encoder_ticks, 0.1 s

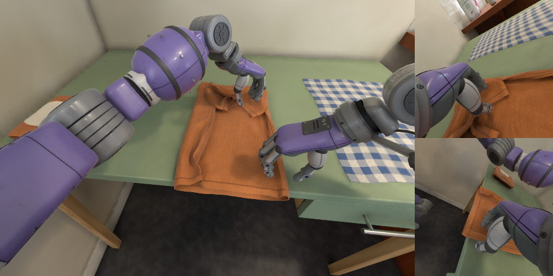R joints 103 62 -64 123 98 -65 -24, 433 -125 829, 0 0 -100, 18 98 0, 38, tips 15 20 124, 21 73 125, 4 73 125, -13 74 122. L joints 108 6 -53 57 68 -67 -19, 679 -65 834, 4 -7 -100, -53 85 -8, 36, tips 14 -21 124, 21 -72 125, 4 -72 125, -13 -73 122. Torso joints 264. Base. Head 6 46. Camera 208 8 1147, 69 7 -72, 10 -100 0
3220,2757,1318,3449,3166,1303,1780,38,15,20,124,21,73,125,4,73,125,-13,74,122,3282,2121,1442,2697,2826,1282,1828,36,14,-21,124,21,-72,125,4,-72,125,-13,-73,122,264,0,0,2048,2113,2570

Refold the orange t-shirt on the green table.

3208,2758,1314,3449,3155,1313,1775,38,15,21,124,21,73,125,4,73,125,-13,74,122,3271,2120,1441,2694,2823,1292,1822,36,15,-21,124,21,-72,125,4,-72,125,-13,-73,122,264,0,0,2048,2111,2569
